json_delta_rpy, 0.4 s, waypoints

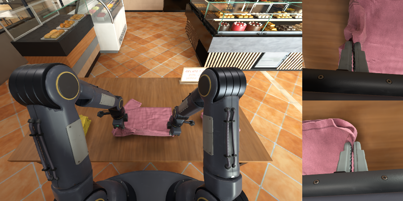R 415 -129 859, 0 11 -99, -100 -2 0, 4. L 419 171 935, 0 -1 -100, 100 2 0, 2. Base. Head 0 49. Camera 51 0 1593, 66 0 -75, 0 -100 0

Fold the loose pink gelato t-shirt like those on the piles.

{"right": {"position": {"x": 9.3, "y": -1.7, "z": -5.7}, "rotation": {"roll": 2.8, "pitch": 2.5, "yaw": -15.9}, "grip": 0.02}, "left": {"position": {"x": 21.9, "y": 1.8, "z": -17.7}, "rotation": {"roll": -3.2, "pitch": 0.6, "yaw": 11.4}}, "base": {"forward": 0.0, "left": 0.1, "turn_left": 0.0}, "head": {"pan": 0.1, "tilt": 0.0}}
